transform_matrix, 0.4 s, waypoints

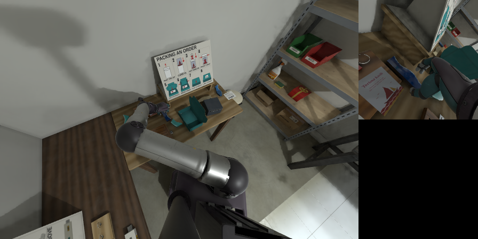R 472 376 844, 7 -6 -100, 80 -59 9, 52, tips 15 13 124, 24 80 125, 6 80 125, -10 40 66, -21 39 60. Base. Camera 5 168 1631, 47 8 -88, 18 -98 0
matrix: 0.597 0.799 0.067 0.472 0.802 -0.594 -0.059 0.376 -0.007 0.089 -0.996 0.844; gripper: 0.052; thumb: 0.015 0.013 0.124; index: 0.024 0.080 0.125; middle: 0.006 0.080 0.125; ring: -0.010 0.040 0.066; little: -0.021 0.039 0.060
base: 0.000 0.000 0.000

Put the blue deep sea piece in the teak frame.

matrix: 0.883 0.467 0.050 0.484 0.465 -0.884 0.050 0.372 0.067 -0.021 -0.998 0.847; gripper: 0.051; middle: 0.006 0.080 0.126; ring: -0.010 0.040 0.067; little: -0.021 0.039 0.059
